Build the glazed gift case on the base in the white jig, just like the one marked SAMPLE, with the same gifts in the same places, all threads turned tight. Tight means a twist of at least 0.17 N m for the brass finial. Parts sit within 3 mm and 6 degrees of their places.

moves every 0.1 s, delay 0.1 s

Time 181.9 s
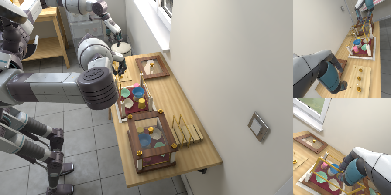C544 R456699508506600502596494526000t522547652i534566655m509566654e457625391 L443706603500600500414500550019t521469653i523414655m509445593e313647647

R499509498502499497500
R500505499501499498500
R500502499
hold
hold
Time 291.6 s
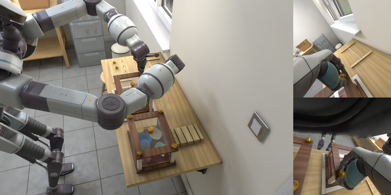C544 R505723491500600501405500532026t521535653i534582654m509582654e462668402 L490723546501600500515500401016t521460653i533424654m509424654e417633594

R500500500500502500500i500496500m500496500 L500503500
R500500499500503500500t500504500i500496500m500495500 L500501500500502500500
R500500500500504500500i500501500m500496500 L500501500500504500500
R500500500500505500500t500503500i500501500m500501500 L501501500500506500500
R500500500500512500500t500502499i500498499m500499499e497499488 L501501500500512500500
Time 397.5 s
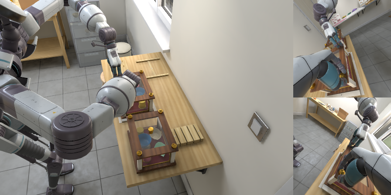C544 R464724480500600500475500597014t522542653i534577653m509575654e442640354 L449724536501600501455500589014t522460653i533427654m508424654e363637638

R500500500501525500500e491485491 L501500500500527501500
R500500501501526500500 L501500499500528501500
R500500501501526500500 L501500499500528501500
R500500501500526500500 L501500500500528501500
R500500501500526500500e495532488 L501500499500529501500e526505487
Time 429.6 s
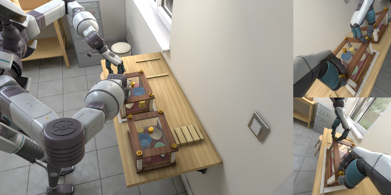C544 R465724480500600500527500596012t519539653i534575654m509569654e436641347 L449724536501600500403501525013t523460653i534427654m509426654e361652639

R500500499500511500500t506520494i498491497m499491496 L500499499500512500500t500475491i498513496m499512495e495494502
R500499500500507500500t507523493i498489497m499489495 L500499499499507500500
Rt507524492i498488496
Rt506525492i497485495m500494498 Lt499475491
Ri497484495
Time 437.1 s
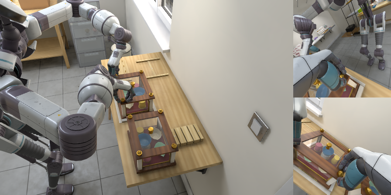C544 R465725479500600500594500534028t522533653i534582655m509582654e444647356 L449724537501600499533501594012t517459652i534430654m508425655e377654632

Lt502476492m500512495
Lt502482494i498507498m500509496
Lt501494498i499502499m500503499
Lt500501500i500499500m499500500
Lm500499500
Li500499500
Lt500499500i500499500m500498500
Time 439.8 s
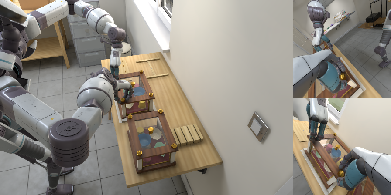C544 R465724480501600499575500566028t522533653i534582655m509582654e438645349 L449724536500600501486499599029t521467653i533417654m509418655e368651636

R501500500500482501500 L499500500499468499500
R501499500501483500500 L500500500500469499500
R500500499501483501500 L499499499500470499500e490502503
R500500499500483501500e499491500 L499499499500470499500e491517503
R501499500500483500500 L500500499500470499500e494529502
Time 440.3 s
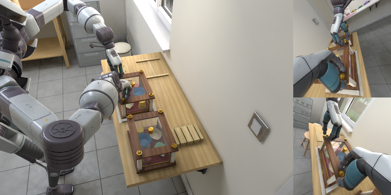C544 R465724480500600500548500588028t522533653i534582655m509582654e436642346 L449724537500600500432499573029t521467653i533417654m509418655e359647640

R501500501500482500500 L500500500500468499500e497537500
R501500501500480501500 L500500500500464499500e506535495
R501500500500479501500 L501499500501461499500
R500501499500478501500 L501500499501465499500
R500502499500477500500 L501500499501472499500
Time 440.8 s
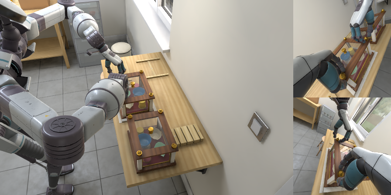C544 R465724480500600500514500599028t522533653i534582655m509582654e437639348 L449724537500600499402500518029t521467653i533417654m509418655e360662639

R501502500500484500500 L501502500501482500500
R500504501500493501500 L500503500
R500503501 L500503500
R499504500 L500503500
L500503500501500500500m499499500
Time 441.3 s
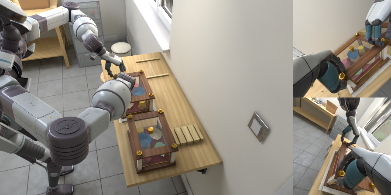C544 R465724480500600501490499600028t522533653i534581654m509582654e439643350 L449725536501600499400500490029t521467653i533417654m510418655e366666636

Ri500502500
hold
Lm500499500
Ri500503501 Li501501501
hold
Rm500501501
hold
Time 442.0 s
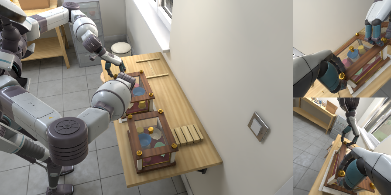C544 R465725480500600501491499600027t522533653i533581654m509582654e439643350 L449725536501600500400501490029t521467653i534418655m509417654e367666636

Rt499499500m500500501 Lt501501501i500502500
R500502499t499503500i500498500m500496500 L500501500t501497501i500505500m500504500
R500500499i500497500m500495500 L500499500500499501500t501496500i500506499m500505500
Rt500504500i500496500m500495500 L500498500t500494500i500502499
Rt500503500i500496500m500495500 Lt500495500m500505500
Rt500503500i500501500m500495500 Lt500496500m500505500
Rt500503501m500495500 L500500500t500501500m500501500
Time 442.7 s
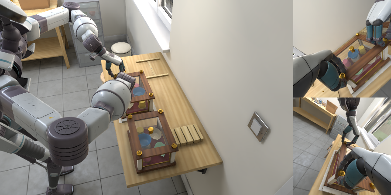C544 R465724480500600501491499600020t521537653i533579655m509577655e439643350 L449724536501600500401501489020t522462653i534422654m509423654e367666636

R500500500499501500500t500503501m500500499 L500500500500501500500t500494498i499502500m500502499
R500500499499503500500t500501500i500499500m500498499 L500500500500503500500t501485495i499507498m500506496e497496502
R500501499500507500500t501511497i499494499m499493497 L500500500500507500500t502477492i498511497m499510495e494495503
R500500500500510500500t502520493i499489497m499488495 L501499499500510499500t502477492m499510495
R499500500500512500500t503524491i499487496m499486494e497493497 L501499499500512499500t502476491i499509497m499511495
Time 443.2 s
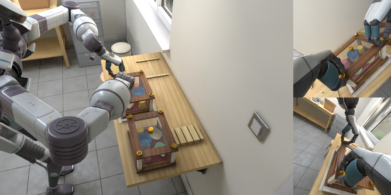C544 R465724480500600500496500600017t521540653i533579654m509575655e438642349 L449724536500600500400500494015t522460653i533425653m509424654e366665636

R499500500500513500500i499489496 L501499500499513500500
R499499500500514500500t505524491i498488497m499485494 L501499500499514500500t500476492m500510496
R499499500500514499500 L501499499500515500500
R499499500501514499500t506524491m499488495e497495498 L501499499500515500500t497476491i498509497e492493504
R499500500500515500500 L501499499499514500500
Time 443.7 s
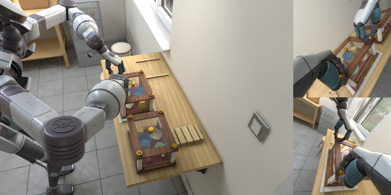C544 R465725480500600500520500598011t519542652i534576654m509571654e437639348 L449724536501600501402500518013t525459653i534425653m508426653e360664639

R499500500500514500500 L501499500499514499500
R499500500500513500500t509524491 L501499500499513499500
R500500500500509500500 L502499500500509500500t495477492
hold
Rt512525491i497489496
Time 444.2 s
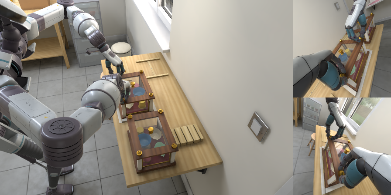C544 R465725480500600501541500591011t516542652i534575654m509571654e436640347 L449724536501600501408501540012t526458652i533426653m508426653e357661640

hold
Lt493477492
L501499499499506500500
L500499499499514500500
Rt513525491 L500499499500520500500t492477491i499507498
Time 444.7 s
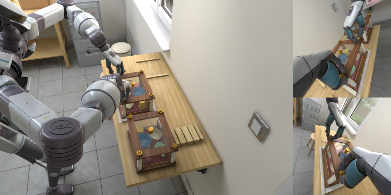C544 R465725480500600501541499591011t517542652i534575654m509571654e436640347 L449724536500600500411500545012t526458653i533426653m508425654e357661640

L501500499500522500500e501491500
L501500498499522500500
L500499498499521500500
Rt514525491 L500499497499516500500
Lt494479491i498511496m501508496
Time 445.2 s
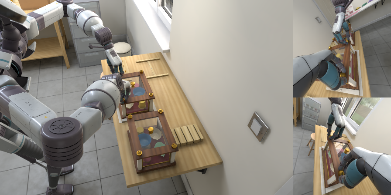C544 R465725480500600500541500591011t517541652i534575654m509571654e436639347 L449724537501600500433500574012t524458653i534423654m507427653e356658641

hold
hold
R500500500500505500500 L499499497500505500500
R500500500500509500500t515526491i497488496m499490496 L499499497500509500500
R500500500500511500500 L499499497500511500500t491478492m501506497
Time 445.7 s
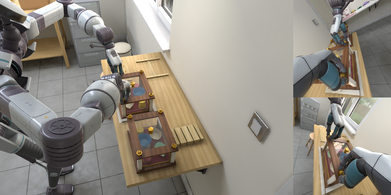C544 R465725480500600500545500589012t518541652i534576654m509571654e436640347 L449724537501600500438500578012t524458652i534423654m508428653e357658641

R500500500500511500500 L499499497500511500500
R500500500500510500500e502500502 L498499497500511500500
R501500500500510499500 L498499497500510500500t502479493i498515496m500506498
L498499496499507500500
Rt506526490 L497499496t505479493i498516495
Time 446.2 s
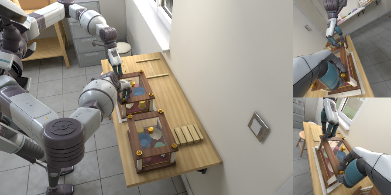C544 R465725480500600500559500581012t525541653i534575654m508571654e436641347 L450724537501600500451500587009t514456651i534422654m508430653e358659640

R501500500500502500500 L497499497500502501500
L496500497t513480494i497514496m500507497
hold
Rt504520494i498491497m500493497
Rt502507498i499497499m500497499 Lt512491497i498510496m500501498
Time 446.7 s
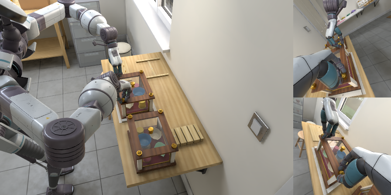C544 R465725480500600500559500580012t524540653i534575654m508571654e437641347 L450724537501600500453500588001t510449649i534423655m508432652e359659640

Rt501500500i500501500m500501500 Lt508505502i499501499m501492501
Rt501500500 Lt509516504i500496500m501488502
Rt500500499i500501500m500501500 Lt510517504i500495500m501486503
R500500499i500501500m500501500 Lt509516503i500495500m500489502
Rt500498500i500503500m500503500 Lt507508501i500498500m500496501
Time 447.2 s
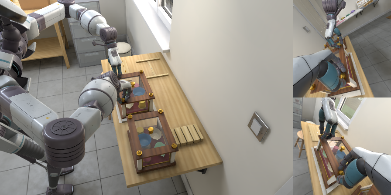C544 R465725480500600500560500580017t524538653i534578655m508572654e437641348 L449724536501600500453500588025t519464653i533419655m509419654e359659640

Rt499494500i500506500m500509500 Lt502502500
Rt498494501i499507500m500511500 Lt501498500m500501500
Rt498497500i500504500m501507500
Rt498500500i500501500 Lt499498500
hold
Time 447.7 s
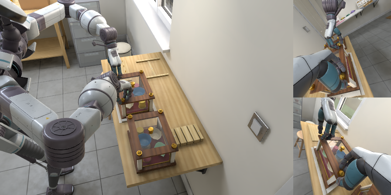C544 R465725480500600500560500580030t522533653i534585655m509583654e437641347 L449724536501600500453500588029t522467653i533418655m509417655e359659640

Ri500499500
Ri500498500
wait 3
R500487500t500501500m500499500 L500495500m500501500
R501476500500498500500t500505499i500498499m500498499 L500490500
R506474502499489500500t500501500i500499500m500499500 L500487500e500492500
R512482504499480500500 L501488500
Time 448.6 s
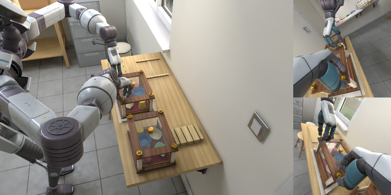C544 R465718480500600500558500582025t522536653i534581654m509582654e436639347 L449721536501600500453500588028t521466653i533418655m509418655e359659640

R518489505500476500500 L508492502500501500500
R519497505500474501500 L515498504500503500500
R520499506500474500500 L519499505500504500500
R519500506500473500500e512519511 L519499506500504500500
R517500505500472501500e514524514 L519499506500505500500
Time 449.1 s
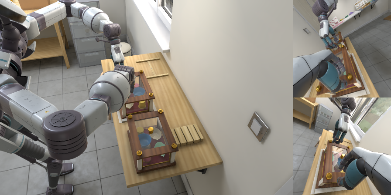C544 R474714482501600500515500599026t522535653i534581654m509582654e438635350 L455718538501600500457500590028t521466653i533418655m509418655e362657639

R516501504500471501500 L520499505500506500500
R518500505500470500500 L522498506500506500500
R517503505500470500500 L523500506500507500500e518500492
R517503506499470500500 L523499507500507500500
R517502506499470500500e520508535 L523498506500507500500
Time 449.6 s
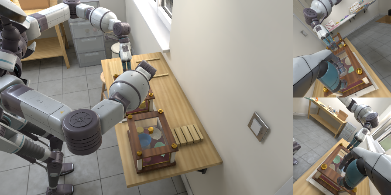C544 R483714485501600501461499592026t522535653i534581654m509582654e447646361 L467718541501600499469501595028t521466653i533418655m509418655e371659635

R517502506499470500500e521506540 L523498507501506500500
R517502505499470500500e519505540 L522499507501507500500
R516503505498470500500e519504544 L521499506500507500500
R517502505498470500500e517502545 L521499506500506500500
R518502506498470500500e515502546 L521499505500505500500
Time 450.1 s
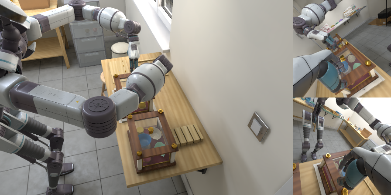C544 R492714488500600502418499557026t522535653i534581654m509582654e457650380 L478717544500600499481501598028t521466653i533418655m509418655e381660629

R519503506498470499500e514498548 L520499506501505499500
R519503506498470499500e511493547 L517499505501504499500
R520502506498471499500e509493547 L513499504500503500500
R518502505498474499500e507496542 L510499503500502500500
R515502504498480499500 L510500502500502500500
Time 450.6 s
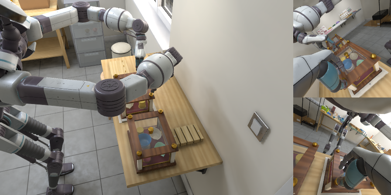C544 R502715491499600503400498506026t522535653i534581654m509582654e463649404 L487716547500600499489501599028t521466653i533418655m509418655e389661624

R511502502498488498500 L508499501
R505501500498495498500
hold
L499500500
hold
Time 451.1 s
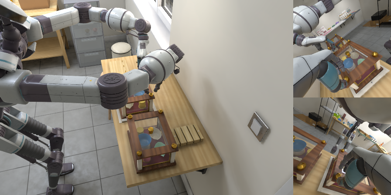C544 R505716492499600501400500490026t522535653i534581654m509582654e465649413 L490716547500600499490501600028t521466653i533418655m509418655e391661622

hold
hold
R501500500
hold
hold
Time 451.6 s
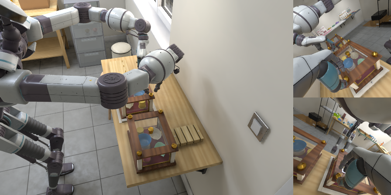C544 R505716492500600501400500491026t522535653i534581654m509582654e465649414 L490716548500600499490501599028t521466653i533418655m509418655e391661622

hold
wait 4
R501508500t500499500i500501500m500501500 L500507500
R501515500 L500515500
R501518500 L500519500e500506499
R501515501 L501516500
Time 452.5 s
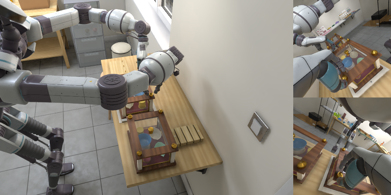C544 R506720492500600501400500491028t522534653i534582654m509582654e465651414 L490720548500600499490501599028t521466653i533418655m509418655e391663622

R500511500 L500511500
R499508500 L499508499
R500503500 L500504500
R500503500 L500503500
L500503500
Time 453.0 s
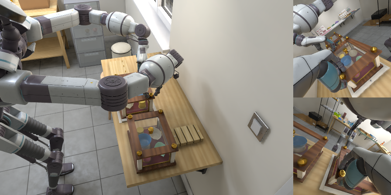C544 R506724492500600501400500491028t522534653i534582654m509583654e465654415 L490724547500600499490501599028t521466653i533418655m509418655e391665622

R501503501 Lm500499500
hold
Ri500501501 L500503501501500500500
Lm500499500
hold
R501504500 Li501500500
hold
Rt500501500i500499500m500499500 Lt500498500i501502500m500502500
R501501501t500504500i500495500m500495500 L500500500t500495500i500505500m500505500
R500499502 L499498500m500505500
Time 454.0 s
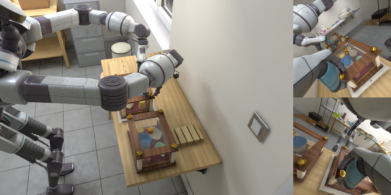C544 R506724492499600501400499491027t522534653i534581655m509582654e465654415 L490724547501600499490501599028t521466653i534418655m509418655e391665622

Rt500504500i500494500m500495500 Lt500495500i499500500m500505500
Rt500504500i500494500m500495500 Lt500501500i500498500m500505500
Ri500499500m499500500 L500499500m500505500
Rt499500500i500498499m500499500 Lt500494498i500504499m500502498
R501500500500502500500t501509497i499494498m500495498 L500500500500502500500t501483496i499509498m499506497
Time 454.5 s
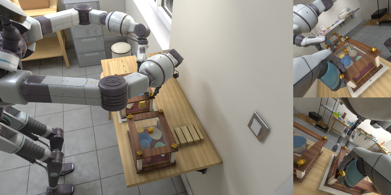C544 R505724492500600501400500491018t522538653i534576655m509577655e465654415 L490724547500600500490500599021t521464654i534420655m509424655e391664622

R501500500500504500500t502519494i498488496m500490496e500497498 L500500501500504500500t502482495i499509498m499506496
R501500500500507500500t503525491i497485495m499487494e499497495 L500500500500508500500t501489497i499504499m500505498
R500499499500510500500 L500500498500511500500t501488497i499504499m500507497
R500499499501512500500t502524492i497485495m499488495 L500500498500512500500t501486495i499505498m500509496
R500499500501514500500t503523492 L500500499500513500500t500482494i499506498m500509496
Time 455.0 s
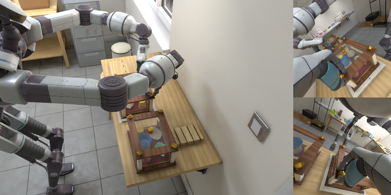C544 R506724492500600500400500501013t521542652i534575655m509575654e465653413 L490724548501600500501500600014t522460653i533426654m509424654e393665620

R500499500500514500500 L500500499500514500500t500479493i499507498m500510496e513498490
R500499500500514500500t505523492e499498488 L500499499500515500500t500477492i499508497m499511495
R501499500501514499500 L500499499500515500500t501476491i499508497
R501499500501514499500 L500499498500514501500t501476492
R500499500501513500500 L500499498500513501500
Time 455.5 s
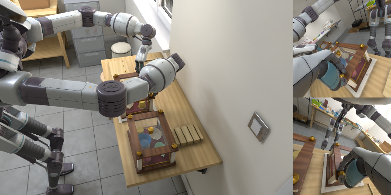C544 R506724492500600500403500526012t519542652i534574655m509575654e464653406 L490724548501600499526501597013t522459652i533427653m508425654e399665615

R500500501501511500500 L500499498500511500500
R501500501501507500500 L499499498501507500500
Rt507523492
hold
hold
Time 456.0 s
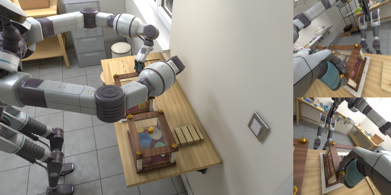C544 R506724492500600501409500541012t519542652i534574655m509575654e463654401 L490724548501600500541500591013t523459653i533427653m508426654e402665612

R501499501500506500500 L499500499499509500500t499476491i498508497
R501499500500512500500e498497489 L499500499499518500500e513497487
R501500500500514499500 L500499499500521500500
R501500500501514499500 L500499499501521501500
R501499500501514500500 L500499499501521501500
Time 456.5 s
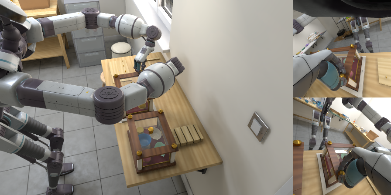C544 R506724492500600500415500553012t520542652i534574655m509575654e462654398 L490724548501600499558500581013t522459653i533427653m508425654e407665607

R501500500501514500500 L500499498501520500500
R501500501500509499500 L499499498500513500500
L499499499
Rt507523491i497485494 Lt499476491i499509497m501509496
hold
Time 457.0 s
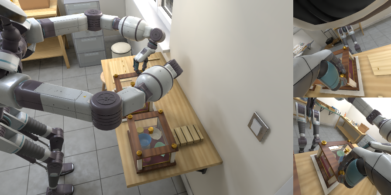C544 R506724492500600500426500567012t520542652i534574655m509575654e461654392 L490724548500600499578500563013t522459653i533427653m508426653e412665601

R501500500501501500500 L499499499501501500500
R501499500501504500500e499496496 L499499499500506500500e504495496
R501499501500508500500 L499499500500512500500
R501499501500509499500 L499499500500514500500
R501499500500509499500 L499500499500514500500
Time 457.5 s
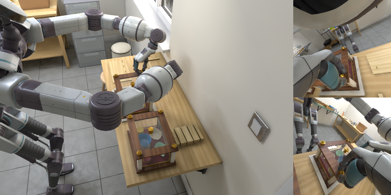C544 R506724492500600500430499571011t521542652i535574654m509574654e460653390 L490724548501600499583500556013t522459653i533427653m509425654e413663600

R501499500500510500500 L499500499500514500500e508489491
R501499501501509500500t507523492 L499499500501514500500e509483491
R501499501501506499500 L499499500501509500500
hold
hold
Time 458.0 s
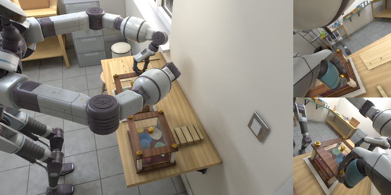C544 R506724492500600501441499581011t521542652i535574654m509574654e459653386 L490724548501600499593500537013t522459653i533427653m509425654e416659596

R501499501500504500500 L499499500500506500500e504490496
R502499501500508500500 L499499500500512500500e506483493
R502499500500509499500 L499500500500514500500
R501499500500510499500 L499499500501514500500t498476492m500509497e506486492
R501500501500510499500 L499499500501515501500e507482490
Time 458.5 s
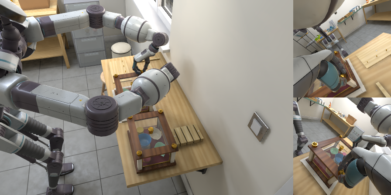C544 R506724491500600500448500586011t521542652i535574654m509574654e458652384 L490724548501600499597500524013t522459653i533427653m509425654e418655593

R502499501501509500500 L499500500500514501500
R502499501501506500500 L499500500500509500500
hold
Rt508523492i495484495 L499500501
hold
